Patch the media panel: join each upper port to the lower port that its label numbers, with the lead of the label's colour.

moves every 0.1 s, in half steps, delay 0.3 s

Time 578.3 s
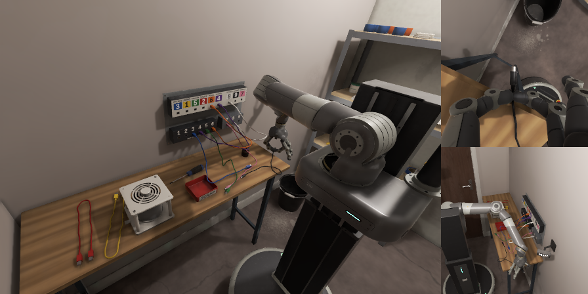C533 R599680530502600499590498457000t500485658i530606671m500507660r470605671e553562458

Rt500499500i500504496m500501500
hold
hold
Ri500504497
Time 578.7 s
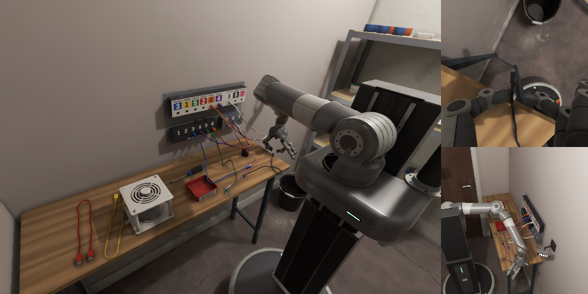C533 R599680530502600499590498457024t500476658i530623658m500523660r470623658e553562458

Ri500503497
Ri500503497
Ri500501499
R500492500
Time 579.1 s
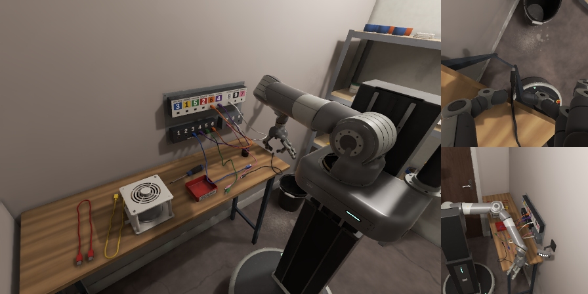C533 R599680530502600499590498457024t500475658i530622659m500523660r470625657e553562458

R503476503
R504464508503500499500
R506468513508500495500
R506478513514500492500
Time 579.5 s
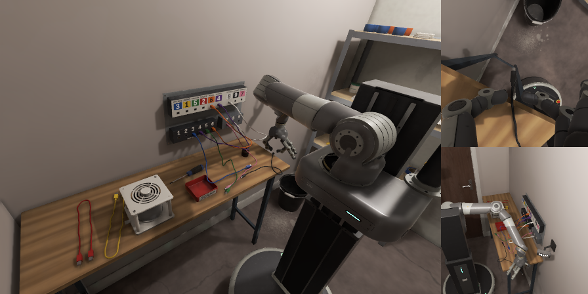C533 R599680530502600499590498457024t500475658i530625657m500523660r470625657e553561458

R504488512515498493500
R505492510513500494500
R503498503508500496500
R502500501
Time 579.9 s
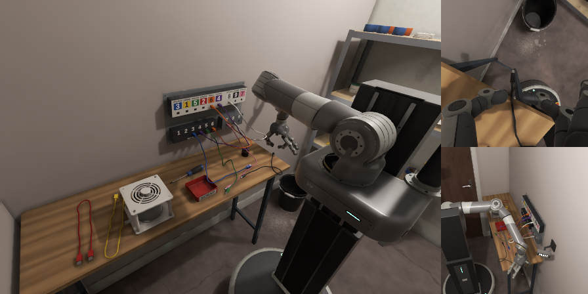C533 R600673533505600505590497457024t500475658i530625657m500523660r470625657e550558456

hold
hold
R498514499492504504500
R498528499486510508500
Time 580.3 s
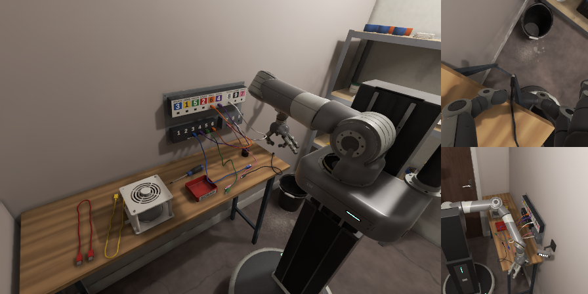C533 R601673534508599511591498458024t500475658i530625657m500523660r470625657e547557454

R500536500481512510500
R498536499481510510500
R498534499488506508500
R499532497494504504500
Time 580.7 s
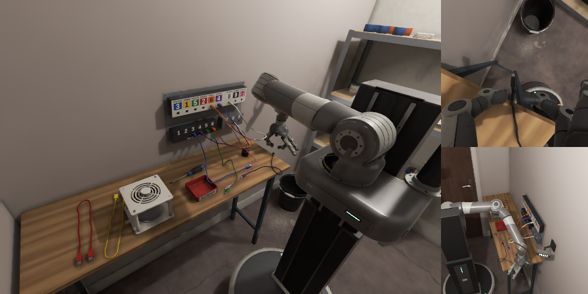C533 R601677534505600504588498453024t500475658i530625657m500523660r470625657e551559457

R498526499
R498522499
R500512500
hold
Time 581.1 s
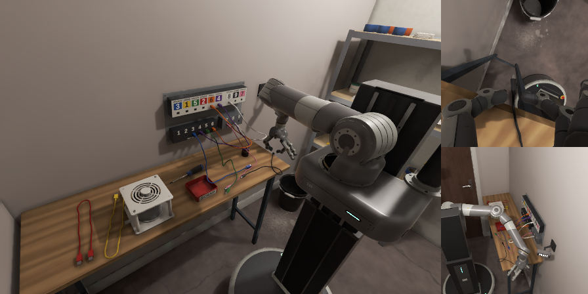C533 R600684534500600496586498449024t500475658i530625657m500523660r470625657e560565461

hold
R500504500504500501500
R501510498506500502500
R501512498506502502500
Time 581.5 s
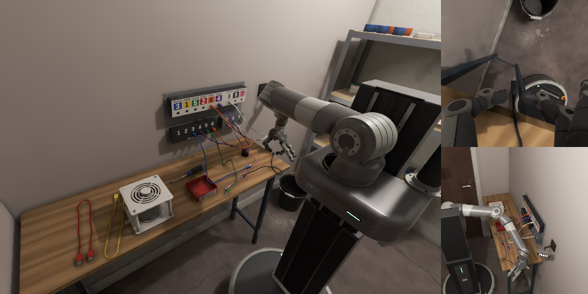C533 R600686534500600496586498449024t500475658i530625657m500523660r470625657e560568461

R501512498506502502500
R501508498504500501500
R500502500502500501500
hold
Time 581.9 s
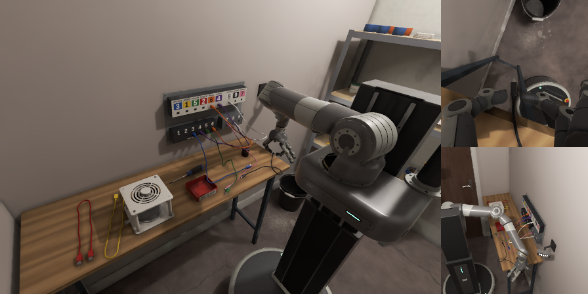C533 R600689534499600500586501449024t500475658i530625657m500523660r470625657e560568461

hold
Rt500504500m500496500
Rt500505500m500495500
hold
Rt500504500m500495500
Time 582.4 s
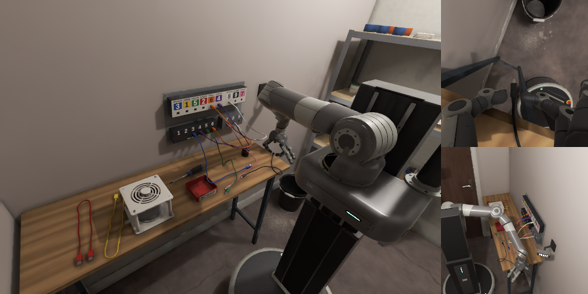C533 R600689534498600501586502449024t500476658i530625657m500523660r470625657e559568461

Rm500495500
Rt500503500m500495500
Rt500504500m500495500
Rt500502498i500499501m500495497r500499501
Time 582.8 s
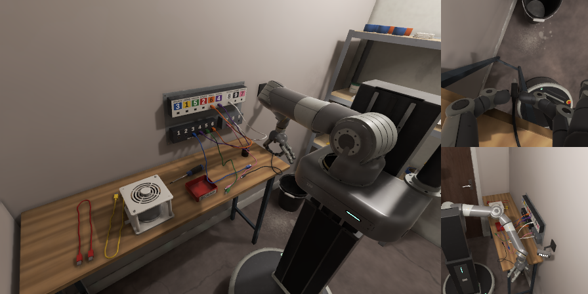C533 R600689534498600501586502449013t500480658i530625657m500517660r470625657e559568461

Rt500510493i500494505m500483489r500494505
Rt500516488i500493506m500473480r500493506
Rt500518488i500493506m500472479r500492506
Rt500519489i500492506m500471480r500492506
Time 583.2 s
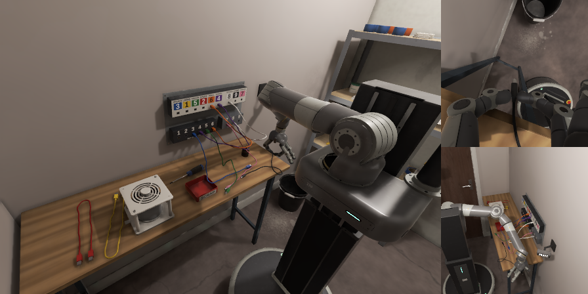C533 R600689534498600501586502449009t500482658i530624657m500514660r470624657e559568461

Ri500492506r500492506
Ri500492506r500492505
Ri500492505r500492505
R501496498i500492505r500492505
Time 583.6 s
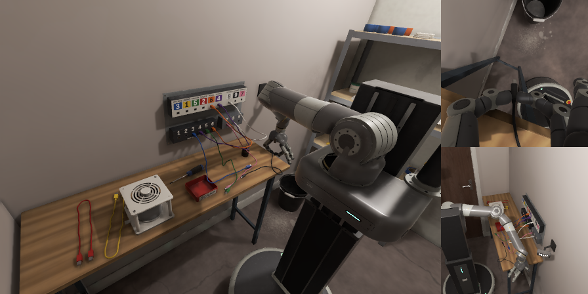C533 R600689534498600501586502449006t500484656i530615665m500513658r470615665e559568461

R499476497i500493504r500492505
R498454499502498501500i500493504r500492505
R494436500504494501500i500494503r500492504
R489428496508490503500
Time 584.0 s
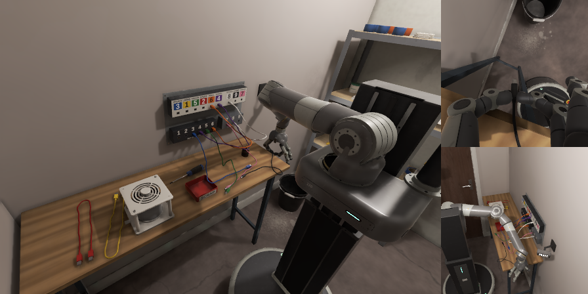C533 R600688533498600501586502449006t500484656i530606671m500513659r470605671e559567461

R472420494518478504500i500496502
R461416490525464507500i500496502r500497501
R454414487527458512500
R452418486528458517500
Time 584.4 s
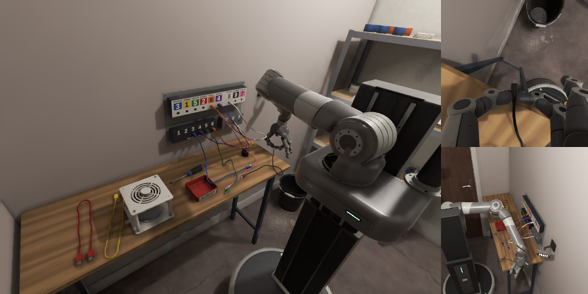C533 R598674533496600506589506455005t500484657i530599674m500513659r470597675e555557459

R445428488527458519500
R434438488525456520500e503438480
R422448491523456524500e510454489
R414456492520456527500e520462497
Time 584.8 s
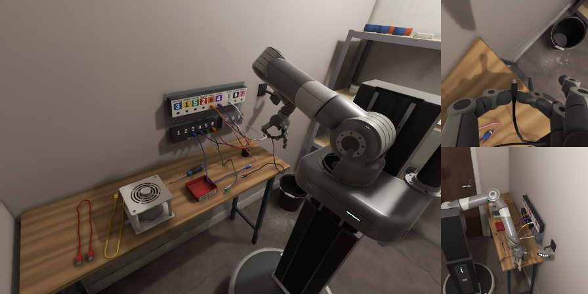C533 R587655531481595525597522487005t500484657i530596676m500513659r470594676e547537451

R411460493517456528500
R413464493515458529500
R418474504511462528500
R426488515506470524500
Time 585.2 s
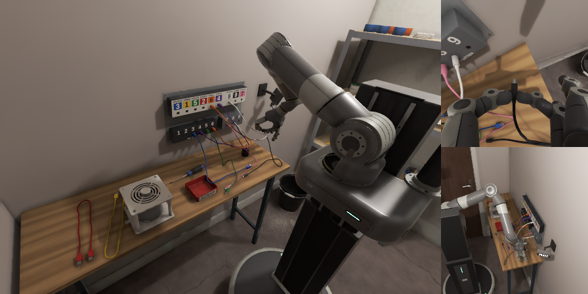C533 R569644529456585531589538524005t500484657i530596676m500513659r470594676e549525448

R446506525503484514500
R468518529
R487516519
R495504507499500502500
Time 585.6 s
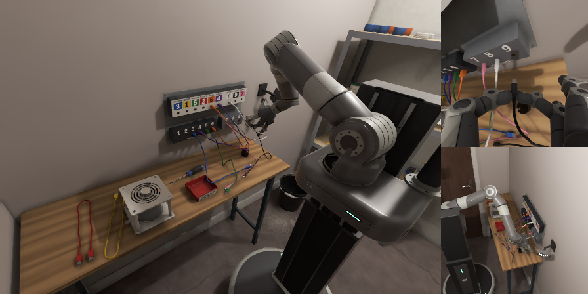C533 R551639531435573523572549548005t500484657i530596676m500513659r470594676e555524451

R500500500
hold
Ri500509495r500508497
Ri500519489r500518490
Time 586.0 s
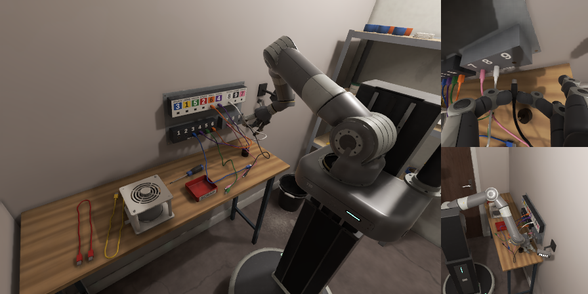C533 R548641534434572523571550549005t500484657i530596676m500513659r470594676e556528453

Ri500519489r500519489
Ri500518487r500518488
Ri500514489r500516488
Ri500507494r500512490
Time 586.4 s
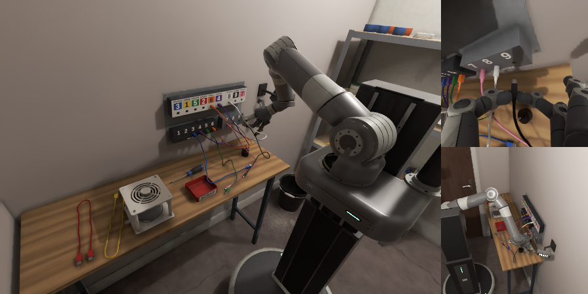C533 R548641534434572523571550549005t500484657i530608670m500513659r470605671e556528453

Ri500507494
Ri500505495
hold
hold
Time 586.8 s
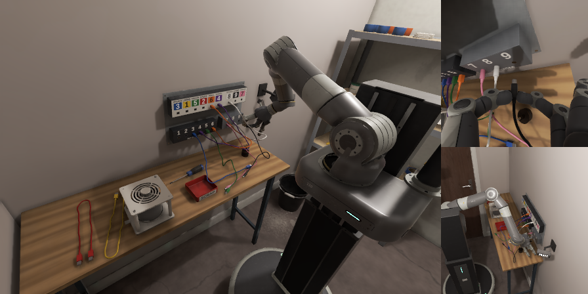C533 R548641534434572523571550549005t500484657i530622660m500513659r470624658e556528453

R490500511499498497500
R480498525500498496500
R478498526
R482498521501500498500
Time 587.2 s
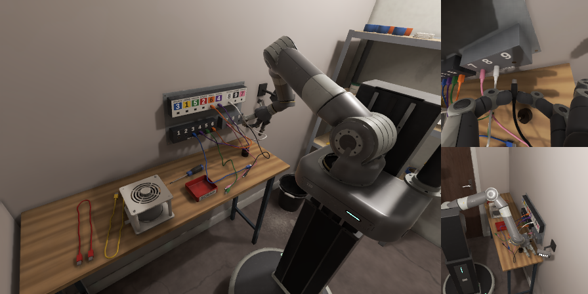C533 R548641534434572523571550549005t500484657i530622659m500513659r470626656e556528453

R487500519
R490500516
R491500514500500500500
R492498510
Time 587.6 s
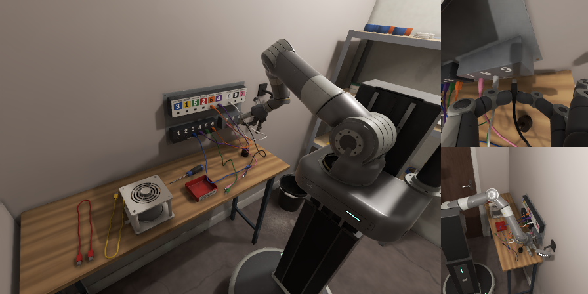C533 R543641540435573522572549550005t500484657i530622660m500513659r470626656e555530453

R495498507
hold
hold
R493502508
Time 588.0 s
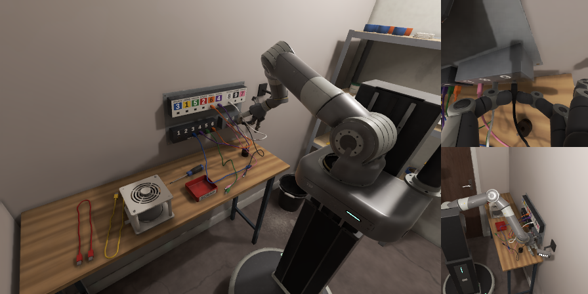C533 R542641542436573522572549550005t500484656i530622660m500513659r470626656e555532454

R488504510
R486506514
R483504517
hold
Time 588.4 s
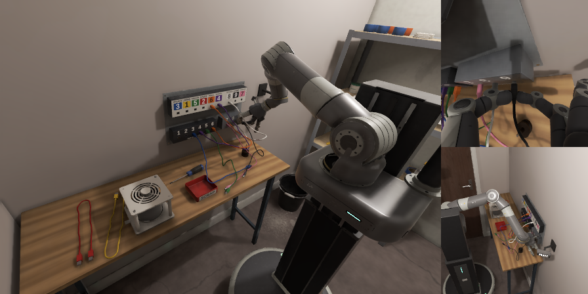C533 R541641542436573522572548550005t500484656i530622660m500513658r470626656e555532454

hold
hold
R495502507t500509495i500503497m500484491
R499500502t500500501i500501500m500499500
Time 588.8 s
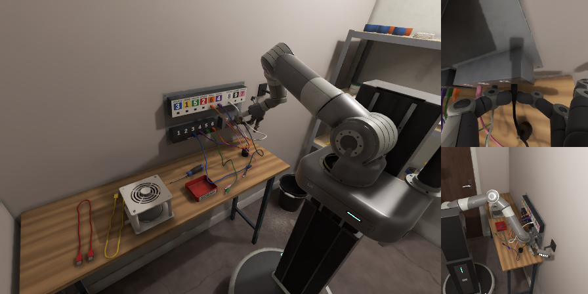C533 R541642543436573522572548550005t500484656i530622660m500513658r470626656e555533454

R500500500t500499500m500501500
R500498500t500498500m500502500
R504490501t500497499i500499501m500502499
R510480502t500497499i500497503m500502499
R522470491i500497503
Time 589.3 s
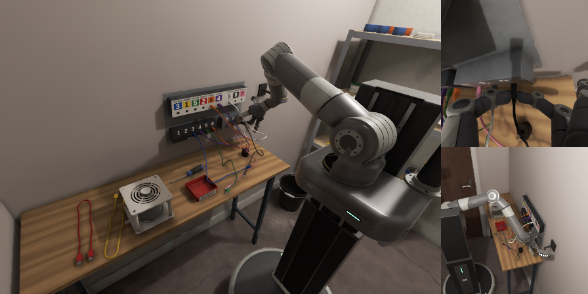C533 R541641543436573522572548550009t500482657i530621660m500515659r470626656e555533454

R535466481t500498501i500502498m500503501
R541466470i500504496r500499501
R540466466m500503502
R535470468t500499501i500505496
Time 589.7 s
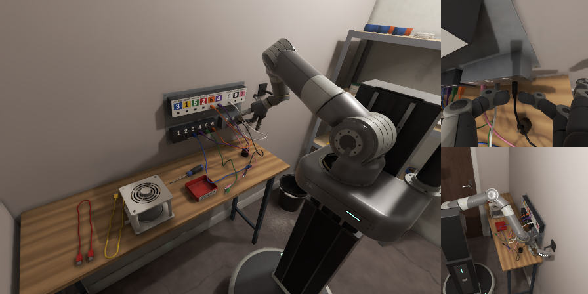C533 R544637542436573522572548550014t500479656i530620661m500517658r470626656e555530453

R529476472
R516488485
hold
R500500500
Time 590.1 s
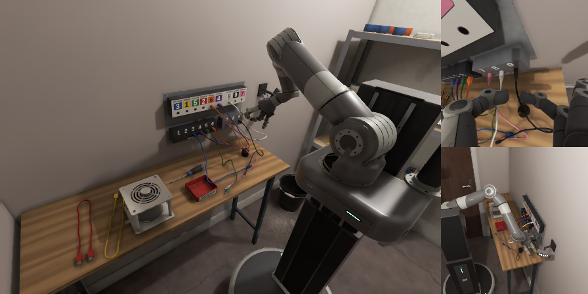C533 R553630535436573522572548550018t500478657i530622660m500520660r470625656e557522451

hold
hold
hold
R507494486505504487500t500502500m500498499r500499501
